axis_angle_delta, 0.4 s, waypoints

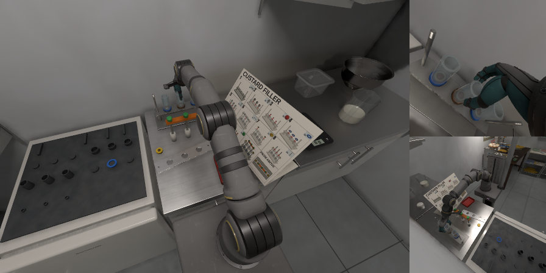R 709 20 147, 0 0 -100, 100 1 0, 46, tips 12 9 105, 20 68 105, 6 68 105. Base. Head -19 52. Camera 12 134 691, 59 -21 -78, -33 -94 0

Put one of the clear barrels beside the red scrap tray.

position: 0.0 0.0 0.0; gripper: 3.4; thumb: 0.0 0.6 0.0; index: 0.0 -0.6 0.0; middle: 0.0 -0.8 0.0
base: 0.0 0.0 0.0
